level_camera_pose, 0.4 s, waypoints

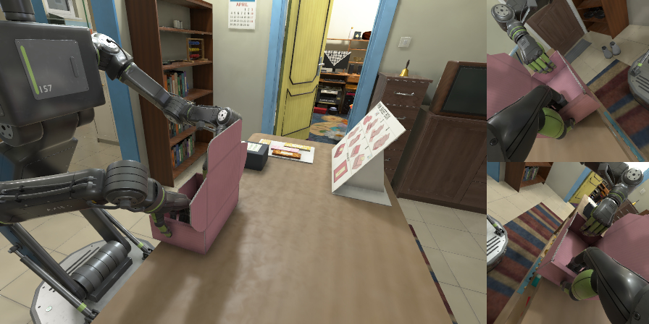R -156 423 448, 5 100 -2, 35 0 94, 5, tips 15 36 124, 21 56 125, 4 57 125, -13 57 121, -28 57 110. L -74 425 658, 5 100 -2, 36 0 93, 5, tips 15 -38 123, 21 -58 124, 4 -58 125, -12 -57 121, -28 -56 109. Base. Camera 1240, 2 45 89, 100 -5 0
R461606362505600498535500594005t500500500i500500500m500500500r500500500l500500500 L481606415505600498536500593005t500500500i500500500m500500500r500500500l500500500 B500500500

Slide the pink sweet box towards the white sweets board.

R461606362505600499536500593000t501516494i499492497m500496498r500498499l500498500 L482606415505600498535500594000t501490496i500505498m500504498r500504499l500501500 B545586499
